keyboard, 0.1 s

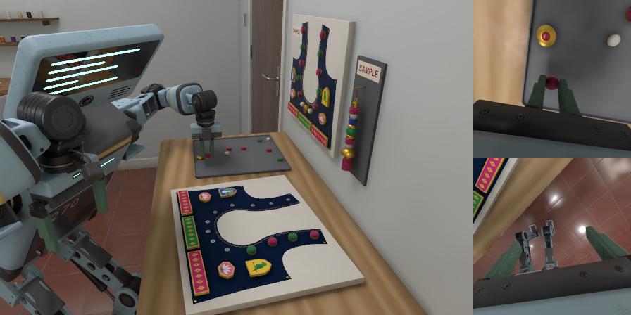R -294 371 502, 0 100 0, -36 0 -93, 110. L -119 537 1160, 0 100 0, 99 0 15, 22. Base. Camera 590, -1 43 90, 100 1 0

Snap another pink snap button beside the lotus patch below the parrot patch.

L> d4 r7 s20 x22
